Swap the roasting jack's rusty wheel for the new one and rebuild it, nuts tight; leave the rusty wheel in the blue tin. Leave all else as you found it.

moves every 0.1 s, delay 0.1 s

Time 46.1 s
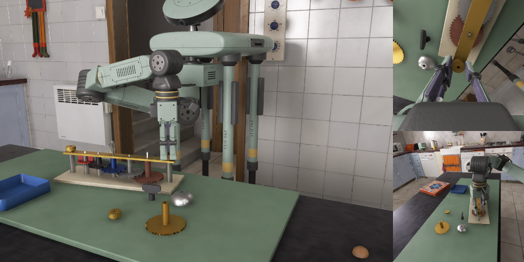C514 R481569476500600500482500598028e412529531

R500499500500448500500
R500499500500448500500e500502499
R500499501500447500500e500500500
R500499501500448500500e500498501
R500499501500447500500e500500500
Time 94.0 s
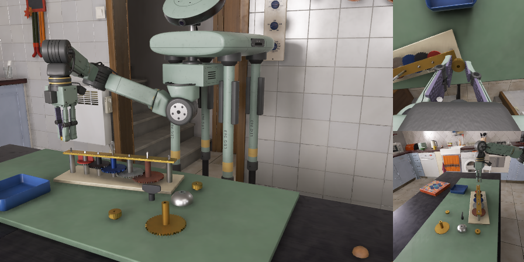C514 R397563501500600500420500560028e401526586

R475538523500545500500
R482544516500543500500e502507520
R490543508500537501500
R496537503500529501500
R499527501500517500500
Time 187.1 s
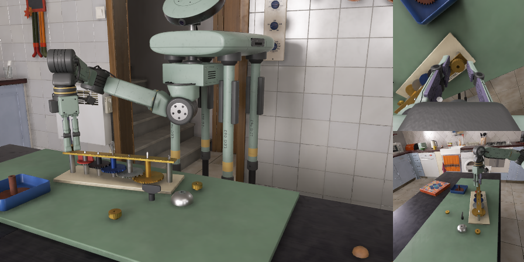C514 R404569495501600500437500578037e399529583

R500500500500443500500
R500501500500449500487
R500500500500489501500
R501500500500531500500
R500500500500554500500e506481505
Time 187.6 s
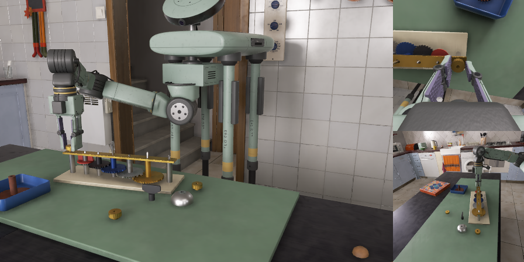C514 R404569495500600500404500529028e398534582

R500500500500558500500
R500500500500557500500
R499500500500557500495
R499500500500558500500
R499500500500558500500e505488502
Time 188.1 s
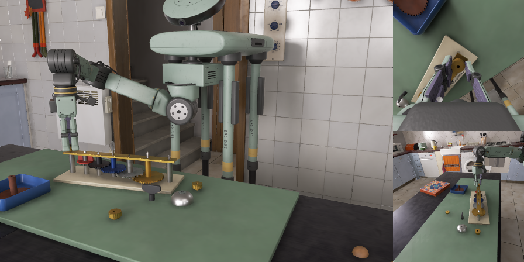C514 R404569495500600500476500597028e401525584

R499500500500558500500e503493501
R499500500500557500500e500499500
R499500500500558500500e500499500
R499500500500557500500e499502499
R499500500500558500500e500500500
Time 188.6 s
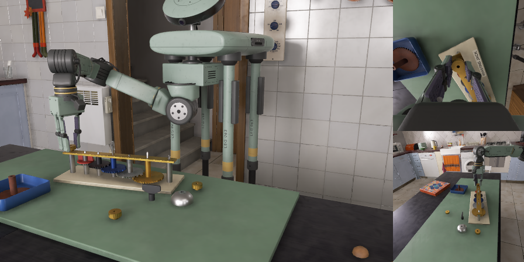C514 R404569495500600500572500569028e402521585

R499500500500557500500e502496500
R499500501500557500500e501499500
R499500501500557500500e501499500
R499500501500558500500e499501500
R499500501500558500500e500499500
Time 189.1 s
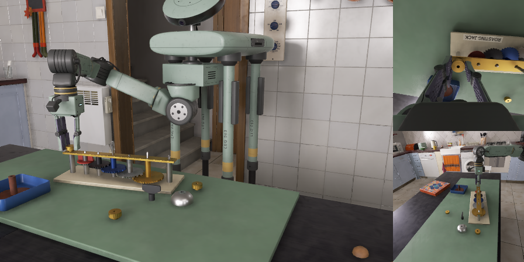C514 R404569495500600500596500471028e403521585

R500500501500557500500e499502500
R500500501500557500500e500500500
R500500501500557499500e500500500
R500500501500557499500e501499500
R500500501500558500500e499503500
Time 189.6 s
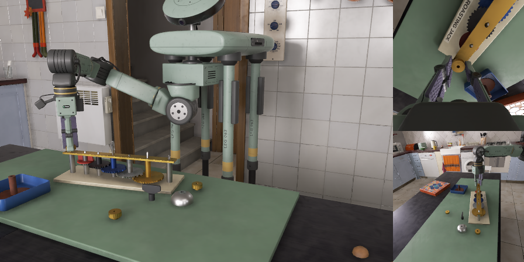C514 R404569495500600500524500403028e403520584

R500500501500558500500e500500501
R500500501500556500500e499502500
R500500501500556500500
R500501500500558500500e504491502
R500501500500554500500e501498501
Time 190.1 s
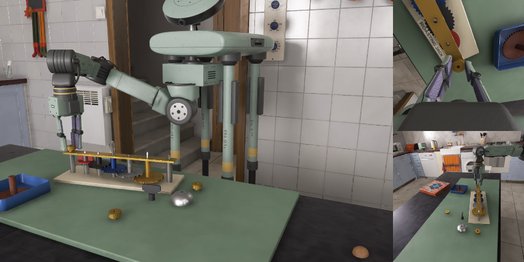C514 R404569495500600500428500430028e403520585

R500500500500535500500
hold
hold
R500500500500500500500
R500500500500496500510
